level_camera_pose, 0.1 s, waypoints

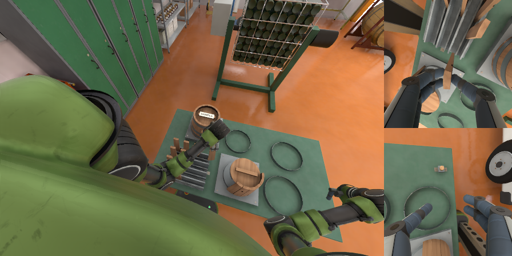R 694 739 -11, 11 94 -33, -26 -30 -92, 59, tips 0 -39 145, 12 37 146, -12 37 146. L 131 742 304, 4 97 -25, -3 25 97, 8, tips 0 12 145, 12 -13 146, -12 -13 147. Base. Camera 1003, 0 86 51, 100 0 0
R673685247511594467474470408059t500500500i500500500m500500500 L533686326504597475497525597008t500500500i500500500m500500500 B500500500

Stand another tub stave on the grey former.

R673685247511594467475470408059 L557685330519597482460524588000t500488495i500510496m500511496 B500501500
